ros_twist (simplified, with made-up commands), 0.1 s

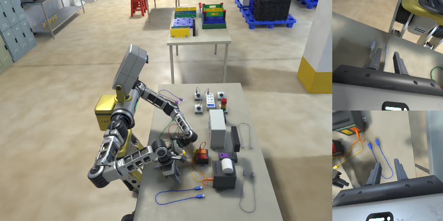R 373 -441 238, 33 0 -94, 1 -100 0, 34. L 272 -128 64, -80 -14 -59, -17 99 -1, 32. Base. Camera 442 -1187 1208, -10 79 -60, 99 8 -7

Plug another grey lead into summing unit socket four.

right_twist: {linear: {x: 0.000, y: 0.000, z: 0.000}, angular: {x: 0.00, y: 0.00, z: 0.00}}
right_gripper: {position: 0.034}
left_twist: {linear: {x: -0.077, y: -0.019, z: -0.041}, angular: {x: 0.00, y: 0.01, z: 0.08}}
left_gripper: {position: 0.032}
cmd_vel: {linear: {x: 0.000, y: 0.000}, angular: {z: 0.00}}
